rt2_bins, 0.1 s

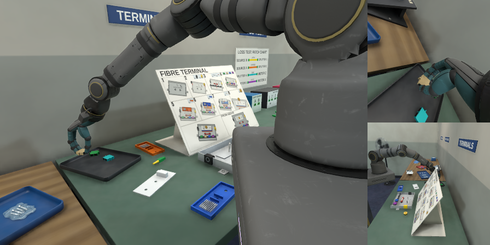R 615 -252 55, 2 0 -100, 98 -18 2, 21, tips 13 23 104, 20 56 105, 5 57 105. Base. Camera 195 273 292, 18 -95 -27, -98 -17 -5

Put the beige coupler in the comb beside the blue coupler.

0 109 126 128 128 127 121 235 128 128 128 128 128 128 128 128 128 128 128 128
